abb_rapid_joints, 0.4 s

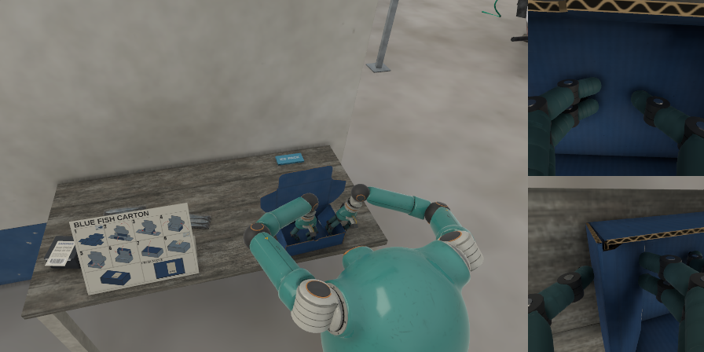R joints 54 48 -45 106 71 -83 -27, 441 -129 43, 3 27 -96, 10 96 28, 41, tips 0 -29 145, 12 29 147, -12 29 147. L joints 83 28 -78 80 76 -79 -26, 478 10 18, 2 -1 -100, 10 99 0, 29, tips 0 23 144, 12 -22 145, -12 -24 145. Torso joints 470. Base. Camera -284 518 1236, 67 -28 -69, -37 -93 2
T_ROB_R: MoveAbsJ [53.5,48.4,-45.3,105.6,70.7,-83.2,-27.2], vmax, fine, tool0;
T_ROB_R: g_MoveTo 41.2;
T_ROB_R: Set_thumb [0.0,-29.2,145.4];
T_ROB_R: Set_index [11.5,29.1,147.0];
T_ROB_R: Set_middle [-11.5,29.1,146.9];
T_ROB_L: MoveAbsJ [82.9,27.5,-77.7,80.3,75.8,-78.9,-25.7], vmax, fine, tool0;
T_ROB_L: g_MoveTo 29.1;
T_ROB_L: Set_thumb [0.0,23.2,143.9];
T_ROB_L: Set_index [11.5,-21.8,145.0];
T_ROB_L: Set_middle [-11.5,-24.3,145.4];
Set_torso [470.4];
Set_base [0.0,0.0,0.0];

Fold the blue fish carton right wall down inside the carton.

T_ROB_R: MoveAbsJ [53.6,48.4,-45.3,105.4,70.6,-83.2,-27.3], vmax, fine, tool0;
T_ROB_R: g_MoveTo 31.2;
T_ROB_R: Set_thumb [0.0,-27.7,145.8];
T_ROB_R: Set_index [11.5,21.1,149.0];
T_ROB_R: Set_middle [-11.5,21.1,148.9];
T_ROB_L: MoveAbsJ [82.4,27.4,-78.0,80.0,75.5,-78.3,-25.8], vmax, fine, tool0;
T_ROB_L: g_MoveTo 38.2;
T_ROB_L: Set_thumb [0.0,27.5,145.5];
T_ROB_L: Set_index [11.5,-26.7,146.6];
T_ROB_L: Set_middle [-11.5,-27.5,146.3];
